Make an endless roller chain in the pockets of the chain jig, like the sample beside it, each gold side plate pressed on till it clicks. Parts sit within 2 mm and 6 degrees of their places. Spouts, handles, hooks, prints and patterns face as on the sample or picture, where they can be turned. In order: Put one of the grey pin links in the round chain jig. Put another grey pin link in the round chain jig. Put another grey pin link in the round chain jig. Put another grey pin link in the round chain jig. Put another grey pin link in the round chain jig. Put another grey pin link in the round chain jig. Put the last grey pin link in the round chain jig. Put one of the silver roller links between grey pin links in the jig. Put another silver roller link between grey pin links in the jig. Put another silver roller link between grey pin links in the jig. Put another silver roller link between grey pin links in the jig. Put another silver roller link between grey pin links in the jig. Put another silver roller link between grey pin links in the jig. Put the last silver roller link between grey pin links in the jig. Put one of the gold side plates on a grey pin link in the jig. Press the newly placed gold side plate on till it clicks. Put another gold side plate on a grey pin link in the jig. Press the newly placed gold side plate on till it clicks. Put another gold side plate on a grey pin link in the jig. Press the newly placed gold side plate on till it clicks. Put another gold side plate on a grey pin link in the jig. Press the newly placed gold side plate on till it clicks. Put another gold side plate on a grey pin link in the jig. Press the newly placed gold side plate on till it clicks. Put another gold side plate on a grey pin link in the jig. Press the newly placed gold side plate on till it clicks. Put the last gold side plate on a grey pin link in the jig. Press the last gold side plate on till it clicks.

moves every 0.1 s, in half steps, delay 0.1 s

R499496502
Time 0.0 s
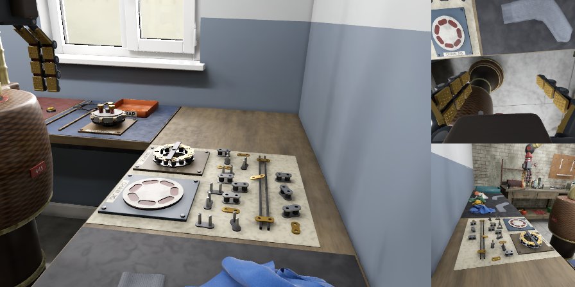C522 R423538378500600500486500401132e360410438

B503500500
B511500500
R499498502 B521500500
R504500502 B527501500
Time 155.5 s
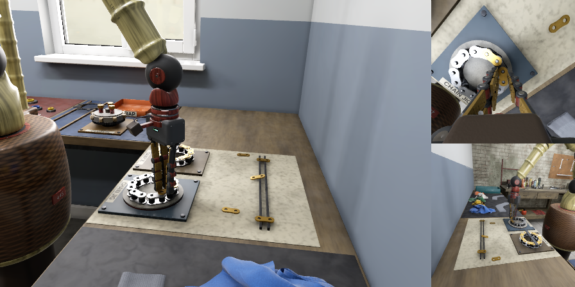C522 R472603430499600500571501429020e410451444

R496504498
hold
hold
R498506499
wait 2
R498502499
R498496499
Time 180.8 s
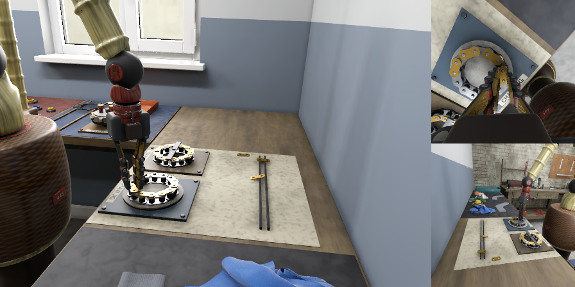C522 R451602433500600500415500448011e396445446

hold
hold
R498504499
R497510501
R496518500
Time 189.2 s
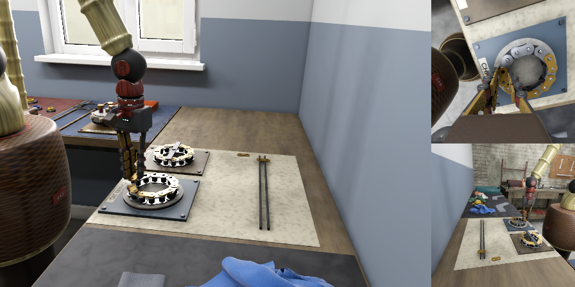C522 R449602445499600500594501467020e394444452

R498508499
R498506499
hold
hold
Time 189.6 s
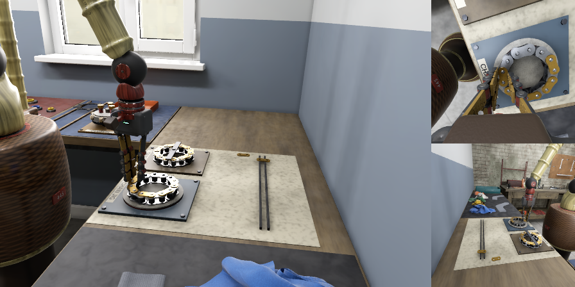C522 R449603445499600500594501467020e396445452

R496500498501500498510
R496500498500500500507
hold
hold
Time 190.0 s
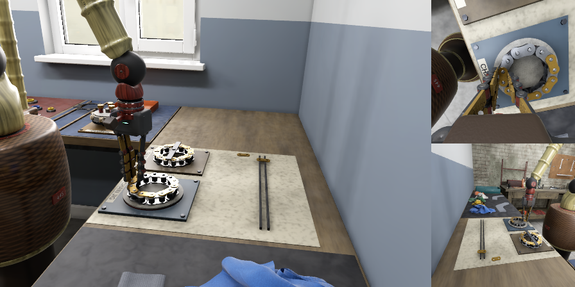C522 R449603445499600500594501467020e396445452

hold
hold
hold
R498492499
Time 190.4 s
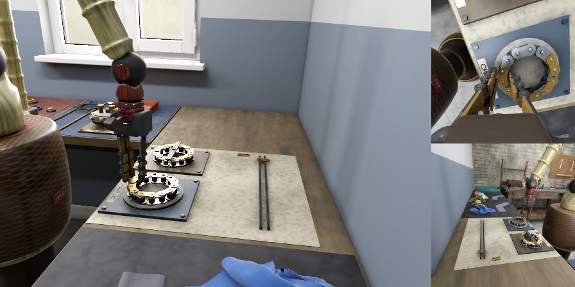C522 R449604445499600500594501467027e396445452

R497486496499500497484
R497486496
hold
hold
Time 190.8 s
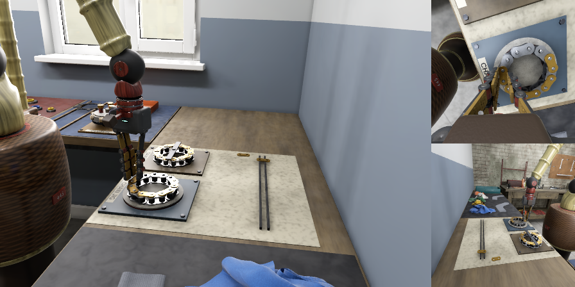C522 R449602445500600500594500467013e394444452

R499498497
hold
hold
hold
R498502499
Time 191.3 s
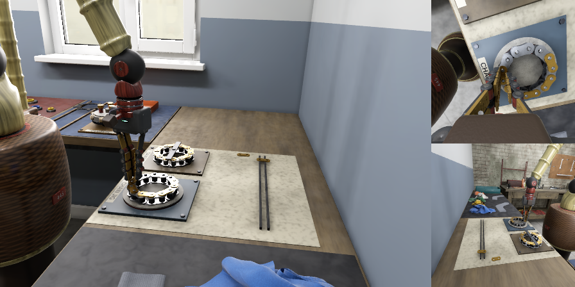C522 R449602445500600500594500467011e394444452

R498508499
R496518498
R494524499
R494526499
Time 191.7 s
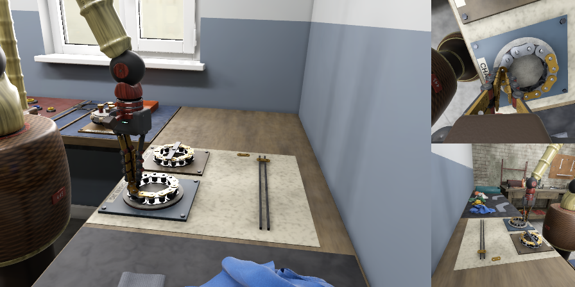C522 R449603445500600500594500467011e395445452

hold
hold
R496508498
R498496499
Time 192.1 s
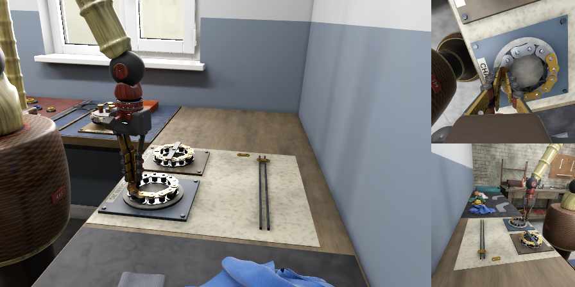C522 R449603445500600500594500467011e396445452

R498488499
R499480502500502500500
R509466513500512500500
R529456527500524500519
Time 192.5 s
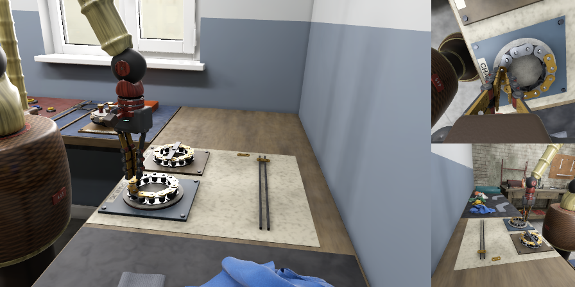C522 R450601445499600500594501466011e394444452

R557458549501534498500
R578472570500538500500
R591486583500540500500
R598496588502542501500
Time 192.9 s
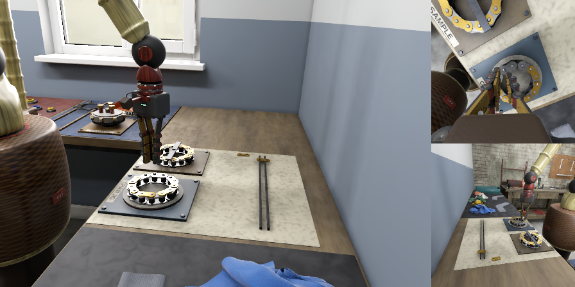C522 R462594457499600499583500444011e396443456

R600498589503542499500
R600496589503542499500
R600496589503542499500
R599498591503542499500
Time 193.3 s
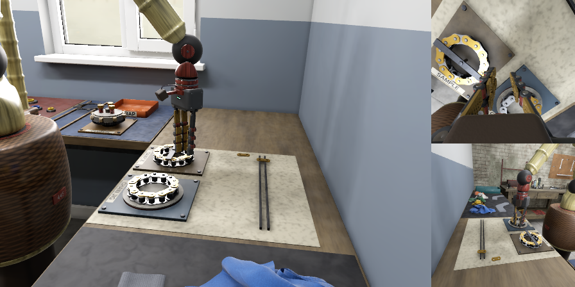C522 R484594475499600499563500422030e409449465

R600498589502540496500
R600500589502540496500
R600510589504542497500
R600524589503542499500
